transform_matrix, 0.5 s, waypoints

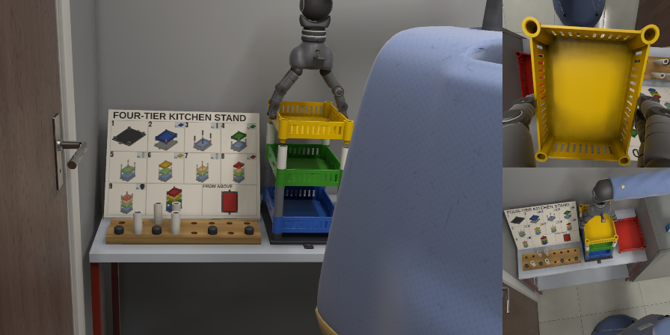R 720 -181 313, 0 0 -100, 40 92 0, 152, tips 0 -92 175, 15 91 177, -15 92 177. Camera -477 667 641, 82 -47 -31, -49 -87 5
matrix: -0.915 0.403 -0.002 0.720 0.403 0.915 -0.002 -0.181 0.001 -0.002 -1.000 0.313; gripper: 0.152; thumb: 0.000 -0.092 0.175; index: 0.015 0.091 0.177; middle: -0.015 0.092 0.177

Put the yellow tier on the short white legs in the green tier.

matrix: -0.915 0.403 -0.003 0.719 0.403 0.915 -0.002 -0.183 0.002 -0.003 -1.000 0.304; gripper: 0.147; thumb: 0.000 -0.052 0.183; index: 0.015 0.059 0.185; middle: -0.015 0.061 0.185
